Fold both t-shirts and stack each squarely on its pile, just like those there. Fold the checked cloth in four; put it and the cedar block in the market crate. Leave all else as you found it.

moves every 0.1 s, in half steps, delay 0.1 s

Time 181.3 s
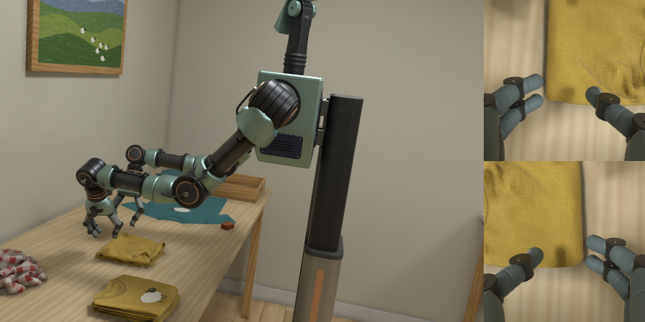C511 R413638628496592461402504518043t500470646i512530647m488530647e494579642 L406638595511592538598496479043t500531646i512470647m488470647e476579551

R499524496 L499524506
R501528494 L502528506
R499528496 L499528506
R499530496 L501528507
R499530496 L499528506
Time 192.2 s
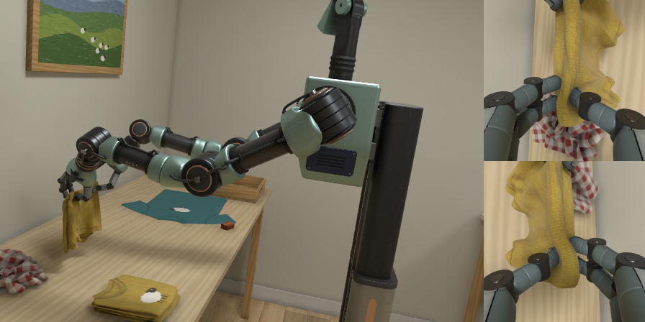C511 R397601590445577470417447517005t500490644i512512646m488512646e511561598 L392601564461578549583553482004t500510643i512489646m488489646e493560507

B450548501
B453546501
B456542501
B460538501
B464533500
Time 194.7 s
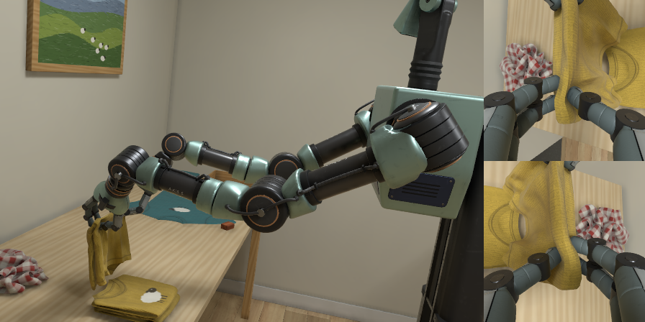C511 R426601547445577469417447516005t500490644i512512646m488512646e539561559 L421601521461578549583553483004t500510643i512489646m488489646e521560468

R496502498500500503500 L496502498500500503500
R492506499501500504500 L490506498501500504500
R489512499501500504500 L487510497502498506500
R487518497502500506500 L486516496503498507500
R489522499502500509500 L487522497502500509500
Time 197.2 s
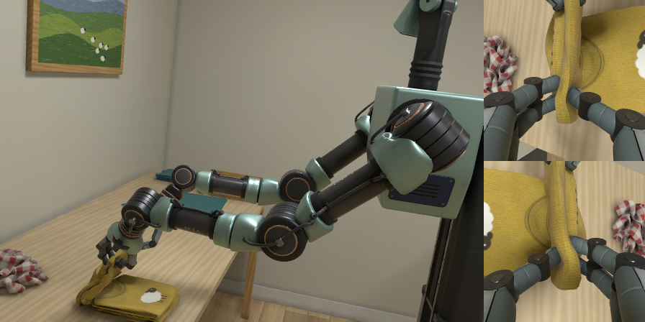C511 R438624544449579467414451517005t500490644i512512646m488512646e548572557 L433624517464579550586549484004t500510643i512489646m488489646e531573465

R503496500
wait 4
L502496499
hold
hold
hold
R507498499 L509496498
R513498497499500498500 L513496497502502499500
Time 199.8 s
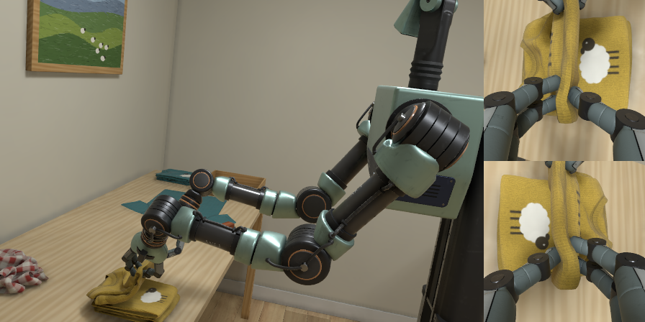C511 R457627540459582461409462518005t500489644i512512646m488512646e561583554 L452627513476582553591538482004t500510643i512490646m488489646e543583463

R504500499
hold
hold
R507500499 L506500498
R512504498 L513504497502500499500
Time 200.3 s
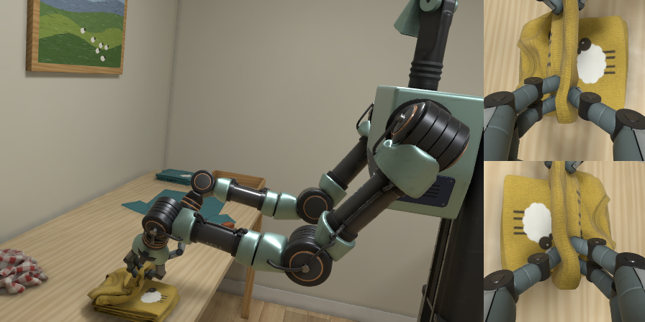C511 R457628540459582461409463518005t500489644i512512646m488512646e561583554 L452627513476582553591538482004t500510643i512490646m488489646e544583463

R520510496497498500500 L519510495
R525512495 L523514494500500497500
R525518495497500500500 L525518493
R522520495499500498500 L523518494502500499500
R520522496497500497500 L520522496502500499500
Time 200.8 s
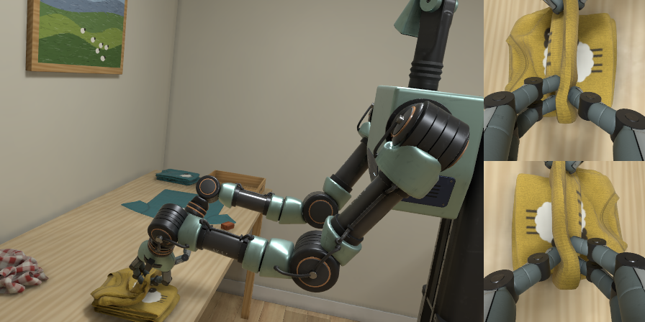C511 R463632539459582459409463518005t500489644i512512646m488512646e566586553 L458632512478582553591536482004t500510643i512490646m488489646e548586461

R519522498 L517524496500500497500t500492497
R516526497497498500500 L516526497500500497500
R516528497 L513526497502500499500
R512528498499500498500 L512526498502500499500
R509526498499500498500 L510526497502500499500
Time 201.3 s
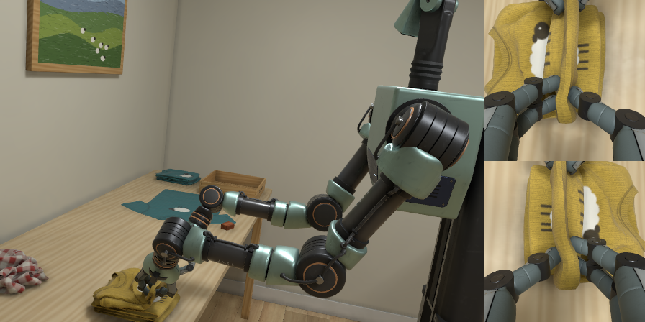C511 R466639538461581457408465518005t500489644i512512646m488512646e568587553 L461639511479582554592535483004t500510644i512490646m488489646e551587460

R507520499 L507522497502500499500
R506514501 L506516498
L502506499
R503502500499500498500 Lt500491496i500509496m500509496
Rt500511495i500490496m500490496 L502502499t500488495i500511496m500511496
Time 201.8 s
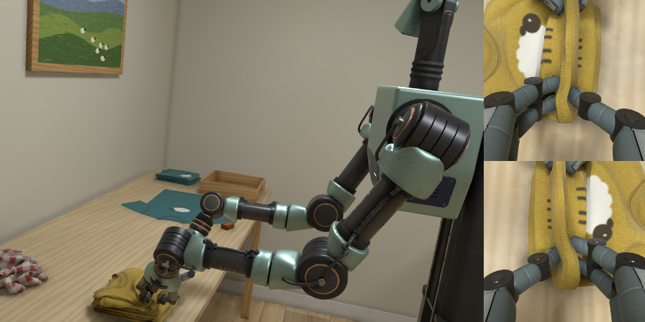C511 R467642538461581456408465518005t500489644i512512646m488512646e569587554 L462642511480581555592535483004t500510644i512490646m488489646e551587460

Rt500514494i500488495m500488495 Lt500486494i500513495m500513495
Rt500517491i500485493m500485493 Lt500482491i500516493m500516493
Rt500519489i500483492m500483492 L502500499t500480489i500518492m500518492
Rt500520489m500482492 L502498499500500497500t500481490i500517492m500517492
R502498499500500497500t500517492i500485494m500485494 L503498500499500496500t500485493i500514494m500514494
R503496500t500515492i500486494m500486494 L504496499t500486494i500512495m500513495
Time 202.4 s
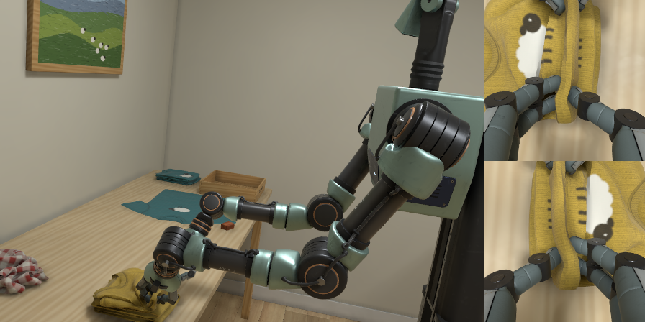C511 R467642538461581456408466518004t500490644i512511646m488511646e568587554 L462642511480581555593534483003t500510644i512490646m488489646e550587460

R504494499499500496500t500511495i500490496m500489496 L504494499499502496500t500490496i500509496m500509496
R507494499499500496500t500500499i500499499m500499499 L504494499499502496500t500500499i500500499m500501499
R506492498501500494500t500493502i500505501m500505501 L504492499498500494500t500507501i500494500m500495500
R506492498499500493500t500492502i500506501m500506501 L507490499499500493500t500507501i500494500
R506490498499500493500t500489501i500509500m500509500 L507490499499500493500t500511502i500489501m500491501
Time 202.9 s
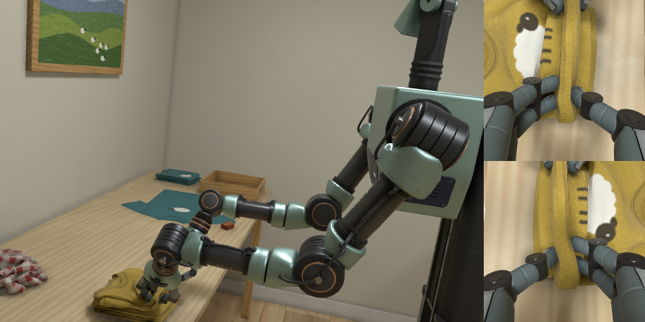C511 R468641538465583456406470518012t500485645i512514646m488514647e568587554 L463641511484583554594530482011t500514645i512487646m488486646e549587460

R507492499498500491500t500494500i500505500 L507492497498500491500t500506501i500494501m500494501
R509492498498500491500t500494500i500507500m500507500 L509492498498500491500t500507500i500493500m500493500
R509492498498500491500m500504500 L509492498498500491500t500503500i500497500m500496500
R509492498497500490500t500494500i500506500m500505500 L509492498498500488500t500506500i500494500m500494500
R509492498497500490500t500496500 L510492500498500488500t500503500i500496500m500496500
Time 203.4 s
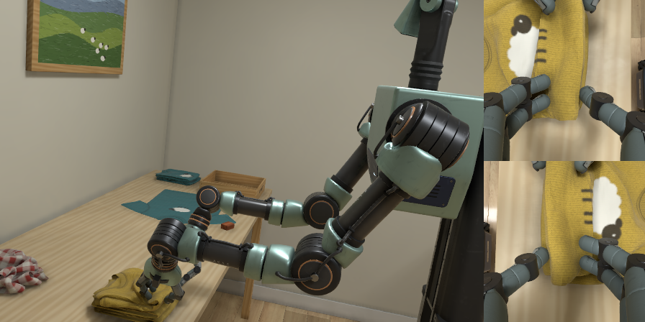C511 R470640537472585454404479518033t500474646i512524646m488524646e565586555 L465639510492585552596521481031t500525646i512477647m488476647e547586460

R513492500498500488500t500496500i500505500m500505500 L513492497498500488500t500505500i500494500m500495500
R517492499498500488500t500497500i500504500m500504500 L516492497497500490500i500497500
R522490498500500490500t500497500 L519490495498500491500t500504500i500497500m500496500
R524490498500500490500t500497500i500503500m500503500 L525490495498500491500t500503500i500497500m500497500
R526490497500500490500i500502500m500502500 L525490493497500490500
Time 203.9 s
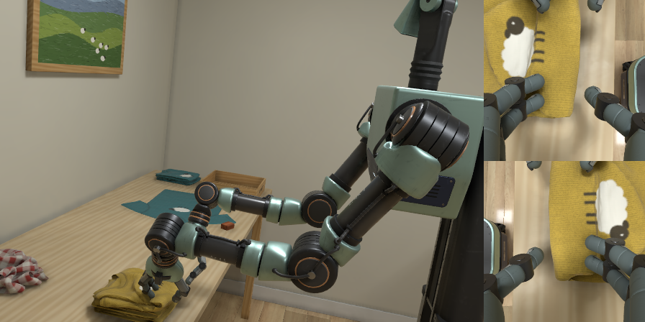C511 R474638537481586453402488519043t500469646i512530647m488530647e565585555 L469638509500586551598511481043t500531646i512471647m488470647e547585460

R522488498500500490500 L522488492495500491500
R518486500502500490500 L516484492494500492500
R515480503504500492500 L514482491495500494500
R514472504505500493500 L508474488495500494500
R513468507503500495500 L509468485493500495500
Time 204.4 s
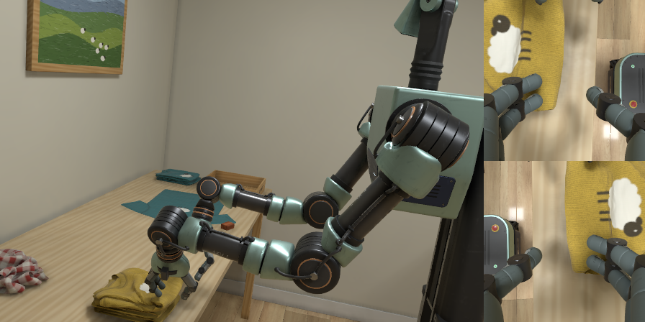C511 R478635537487588455402495519046t500468646i512531647m488531647e565586554 L473635507505588547598505481045t500532646i512469647m488470647e547586461

R512466511503500495500 L506464485495500497500
R510466512503500495500 L507466487495500497500
R507468512503500495500 L503468487495500497500
R506472511503500495500 L502470490496500498500
R505478509 L502478490496500498500
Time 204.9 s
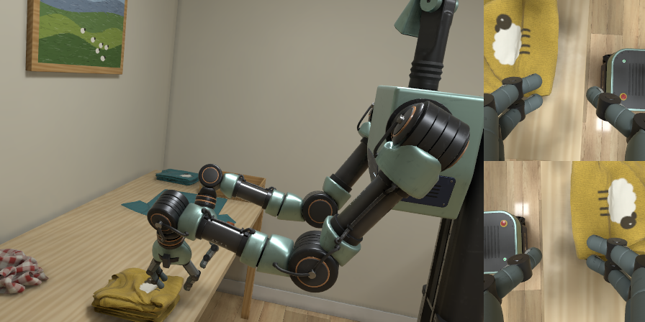C511 R481626541491590458402499519046t500468646i512531647m488531647e564585554 L474626503508590543598500481045t500532646i512469647m488470647e546585461

R502482506502500499500 L502484493
L502490496
L502494499
R503498500
hold
hold
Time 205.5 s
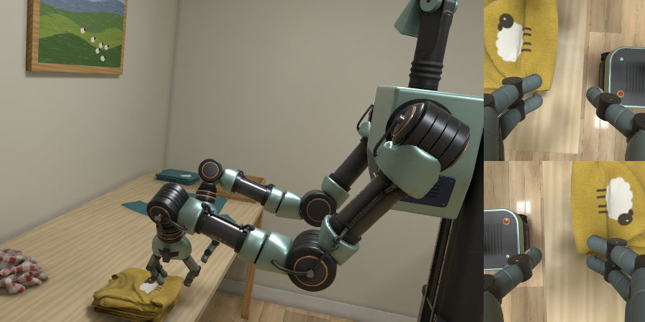C511 R481624542492591459402500519046t500468646i512531647m488531647e564585554 L473624502508591541598500481045t500532646i512469647m488470647e545585461

hold
hold
L503500500
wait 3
R502494509504500502500 L497494493497500503500
R501490520508500504500 L492490484494500505500
R498484535514500504500 L486484470489500509500
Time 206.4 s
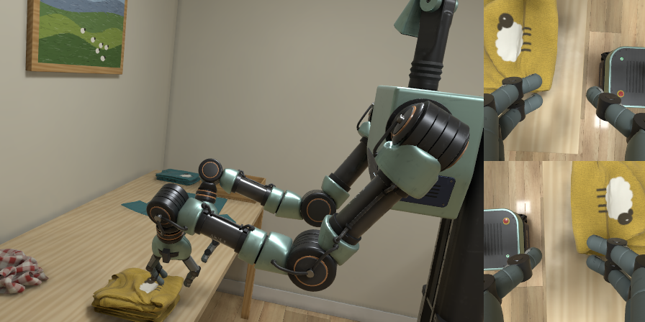C511 R481624543491591460402499519046t500468646i512531647m488531647e564585555 L473624502507591540598500481045t500532646i512469647m488470647e545584461

R497480547519500505500 L481480461484500513500
R496476552521502506500 L479476458483500514500
R496474555521502506500 L479474458480500514500
R497472557523502507500 L479472458480498514500
R497468557525502505500 L479468458480498514500
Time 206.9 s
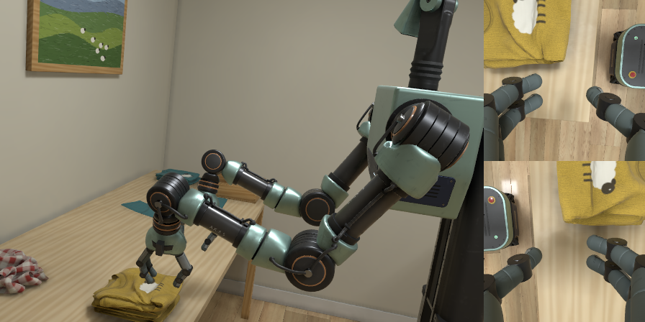C511 R479619556486596476402491519046t500468646i512531647m488531647e563584557 L467618491497596527598508481045t500532646i512469647m488470647e544584460

R499466552525502505500 L480468457480498514500
R499464550523502507500t500501500i500499500m500499500 L482464458480496514500
R501462546522502505500 L483462460480496514500
R501462543521504504500 L487462464483496514500
R501468533517504505500 L491468474486498511500
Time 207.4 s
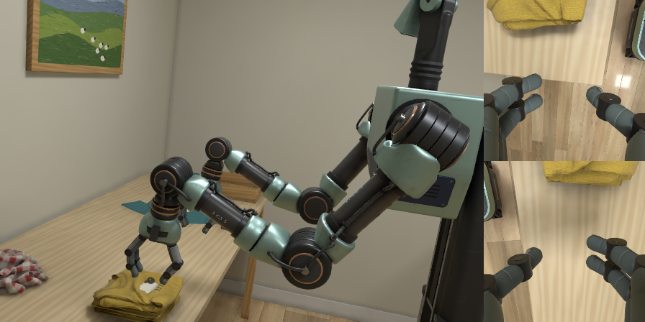C511 R479610569481598496403482518044t500469646i512530647m488530647e562584558 L461610480485598510597517481045t500532646i512469647m488470647e542583460

R502476522513502503500 L496478483489498506500
R503486510 L500486490
L502494496
hold
hold
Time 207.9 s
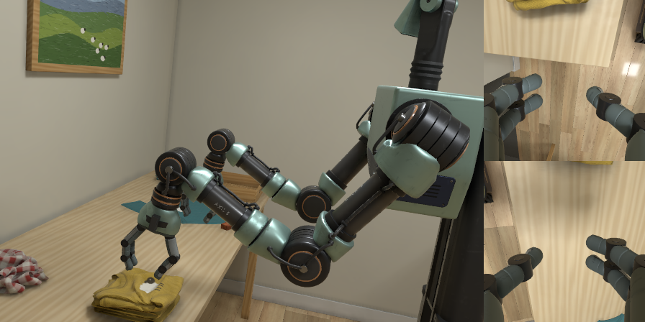C511 R479606574480598504404480518044t500469646i512530647m488530647e561583558 L460606477481598504596520481045t500532646i512469647m488470647e542583461

B500499500
B501495500
B502490500
B502484501
L502498506498500501500 B503479501
B504474501
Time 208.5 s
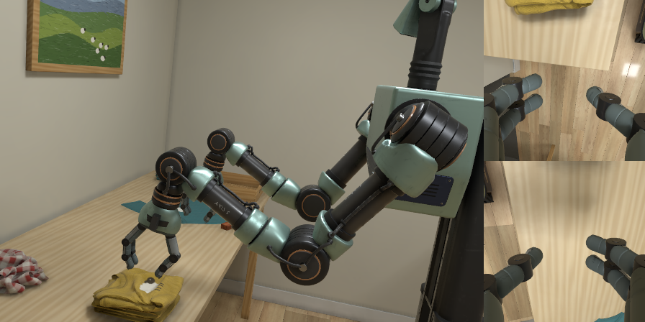C511 R479606578480598504404480518044t500469646i512530647m488530647e561583564 L460606481481598504596520482045t500532646i512469647m488470647e543583467

B505469501
B505464501
B506459501
B506455501
B507450502
